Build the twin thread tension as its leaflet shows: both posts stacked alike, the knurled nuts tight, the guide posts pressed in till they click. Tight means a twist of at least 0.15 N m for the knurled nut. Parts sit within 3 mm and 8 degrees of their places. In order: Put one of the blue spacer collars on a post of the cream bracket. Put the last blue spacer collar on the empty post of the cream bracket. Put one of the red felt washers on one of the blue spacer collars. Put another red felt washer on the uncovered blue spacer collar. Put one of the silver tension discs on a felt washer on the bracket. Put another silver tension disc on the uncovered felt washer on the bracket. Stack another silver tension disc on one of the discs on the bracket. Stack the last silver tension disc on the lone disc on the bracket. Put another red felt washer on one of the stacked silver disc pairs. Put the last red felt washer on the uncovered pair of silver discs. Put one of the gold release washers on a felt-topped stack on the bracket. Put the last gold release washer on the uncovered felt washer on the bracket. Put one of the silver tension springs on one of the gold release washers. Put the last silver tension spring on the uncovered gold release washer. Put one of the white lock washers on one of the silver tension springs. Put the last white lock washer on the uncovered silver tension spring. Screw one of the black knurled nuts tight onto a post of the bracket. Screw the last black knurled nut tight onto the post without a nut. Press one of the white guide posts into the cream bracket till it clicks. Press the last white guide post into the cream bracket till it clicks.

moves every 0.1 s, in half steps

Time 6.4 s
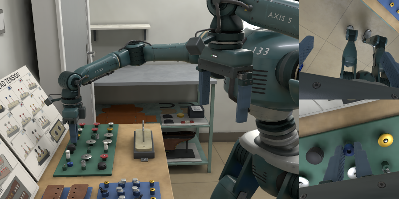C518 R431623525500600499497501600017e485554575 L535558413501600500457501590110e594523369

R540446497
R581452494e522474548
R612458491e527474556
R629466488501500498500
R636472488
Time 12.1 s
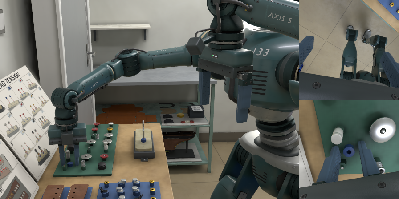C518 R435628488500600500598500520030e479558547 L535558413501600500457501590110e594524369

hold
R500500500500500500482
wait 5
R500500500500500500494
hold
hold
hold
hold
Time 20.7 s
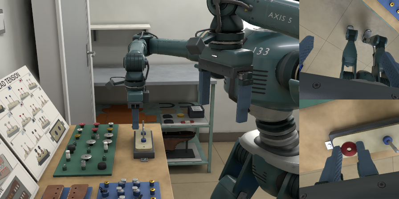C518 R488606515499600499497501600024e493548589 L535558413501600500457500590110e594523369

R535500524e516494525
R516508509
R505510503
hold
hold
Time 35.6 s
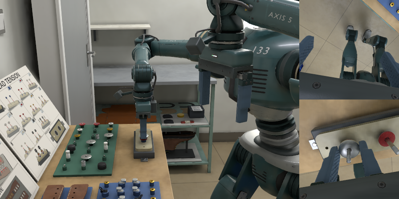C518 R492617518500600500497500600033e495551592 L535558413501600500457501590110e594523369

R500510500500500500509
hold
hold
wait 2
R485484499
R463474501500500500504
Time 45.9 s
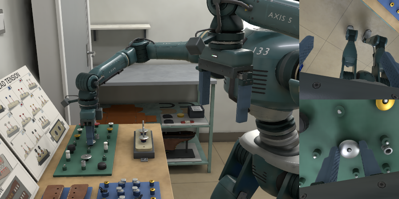C518 R446626525500600500497500600033e489553583 L535558413501600500457501590110e594523369

R500480500
R507458499
R540444494
R578448490
R609454484e520480534
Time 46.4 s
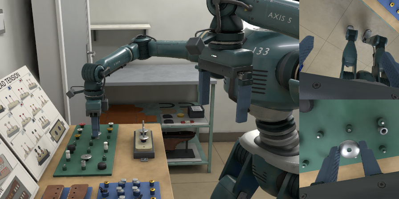C518 R453616524499600500497500600033e492550588 L535558413501600500457501590110e594523369

R626460482e522484530
R633464481e518488521
R632468483e512492516
R613476484e504492505
R589486487
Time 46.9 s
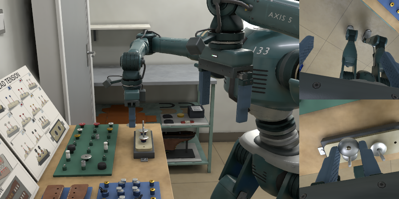C518 R485607519499600500497500600032e496547593 L535558413501600500457501590110e594523369

R552500492
R523508496
R505510498
hold
hold
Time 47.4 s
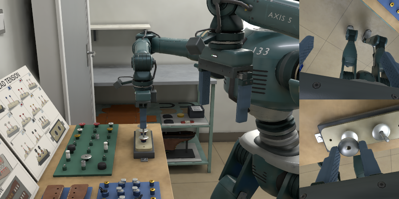C518 R492608517500600500497500600032e495547592 L535558413501600500457501590110e594523369

hold
R504500500
R506500501
hold
R500504500
R500510500
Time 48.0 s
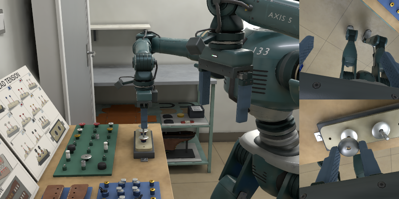C518 R493608518500600500497500600032e495547592 L535558413501600500457501590110e594523369

R500518500
R500532500
R500544500
R500538500
R500526500500500500514
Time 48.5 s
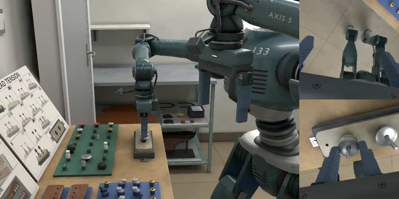C518 R493616518500600500497500600032e495550592 L535558413501600500457501590110e594523369

R500512500500500500510
hold
hold
hold
hold
R485486499
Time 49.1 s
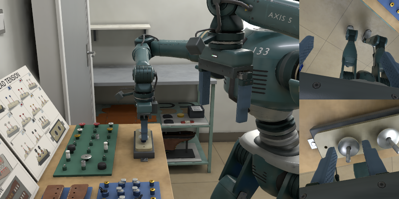C518 R493617518500600500497500600042e495551592 L535558413501600500457501590110e594523369

R466474495500500500504
R434476487
R410488476
R393502458e463494446
R388512442e458496427
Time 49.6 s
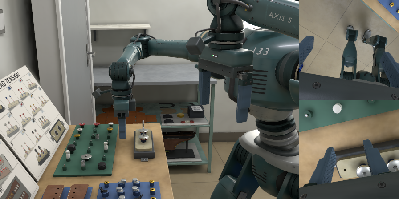C518 R472614511501600500497500600046e490549586 L535558413501600500457501590110e594523369

R386516433e457504413
R392518434e462508411
R407520440
R426520453
R454520471
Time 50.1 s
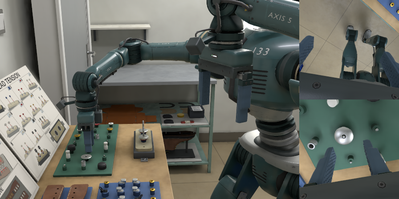C518 R448619497501600500497500600046e481551564 L535558413501600500457501590110e594523369

R476520485
R493514496
R498506499
hold
hold
R499512502
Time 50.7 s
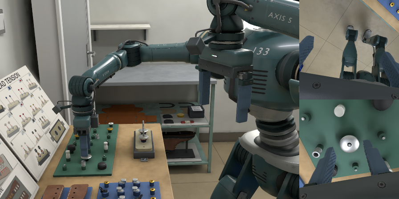C518 R447621496500600500497500600046e481552561 L535558413501600500457501590110e594523369

R499522502
R500524500
R500516500
R500508500
hold
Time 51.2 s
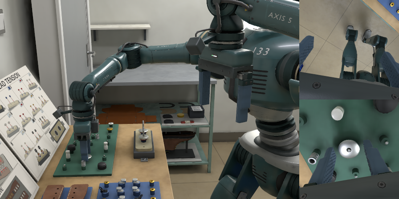C518 R446626496500600500497500600046e481554561 L535558413501600500457501590110e594523369

hold
R500500500500500500482
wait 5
R500500500500500500494
hold
hold
hold
hold
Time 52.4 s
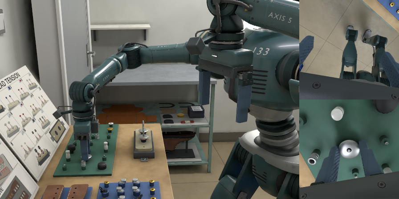C518 R446626496500600500497500600033e481554561 L535558413501600500457501590110e594523369

R500480500
R505460503
R529448522
R556452548
R579460568
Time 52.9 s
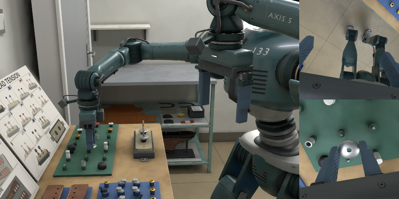C518 R452616501499600500497500600033e483550569 L535558412501600500457500590110e594523369

R594468578
R598472583
R602472585e559488596
R600472584e567486591
R597474580
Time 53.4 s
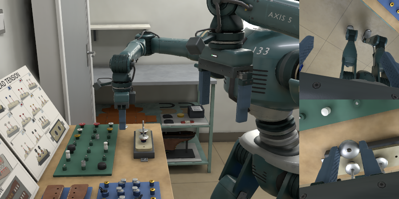C518 R477608521499600499497501600033e496547594 L535558413501600500457500590110e594523369

R585484569
R564492553
R539504533
R517512514
R504510505
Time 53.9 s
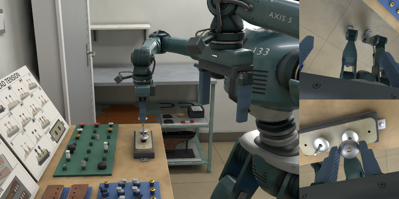C518 R492607533500600500497500600033e509548606 L535558413501600500457500590110e594523369

hold
hold
hold
R500502500
R501504498
R501510498
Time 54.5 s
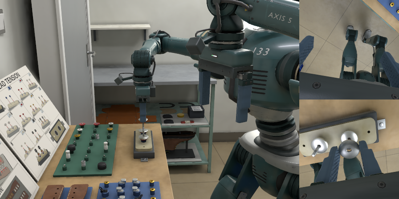C518 R492608533500600500497500600033e509548606 L535558413501600500457501590110e594523369

R500518500
R499534502
R500544500
R500538500
R500524500500500500514
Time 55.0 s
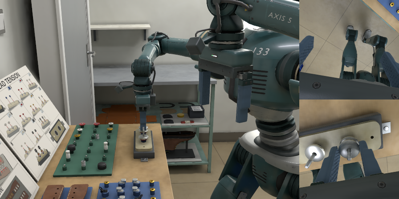C518 R492616533500600500497500600033e508550605 L535558413501600500457501590110e594523369

R500512500500500500509
hold
hold
hold
hold
R487486500
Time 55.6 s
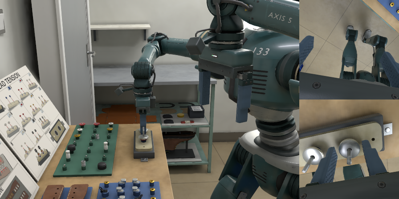C518 R492618533500600500497500600042e508550605 L535558413501600500457501590110e594523369

R470474502
R441476509
R416486520500500500496
R407500545
R405508569
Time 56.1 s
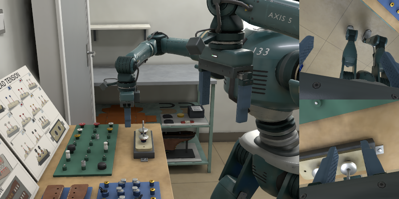C518 R476614538501600500497500600038e508549605 L535558413501600500457501590110e594523369

R409512583
R410512585
R411512584
R413514585501500503500
R424516573
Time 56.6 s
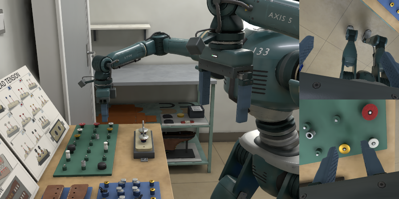C518 R453617560501600500497500600038e510550607 L535558413501600500457500590110e594523369

R442516557e486498492
R463518535e486496492
R481518517
hold
hold
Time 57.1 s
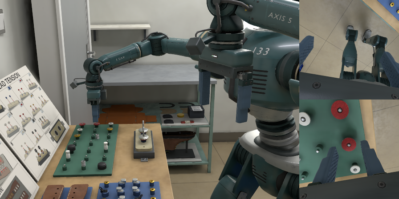C518 R444621569500600500497500600038e508550605 L535558413501600500457501590110e594523369

hold
hold
R498512499
R500524500
R500526500
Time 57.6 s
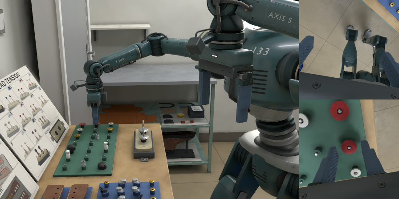C518 R444624569500600500497500600038e507550605 L535558413501600500457501590110e594523369

R500518500
hold
R500502500
R500500500500500500482
hold
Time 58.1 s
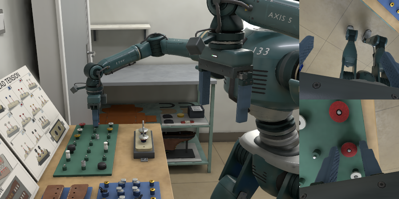C518 R444626569500600500497500600029e507551604 L535558413501600500457501590110e594523369

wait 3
R500500500500500500494
hold
hold
R500480500
R505462496
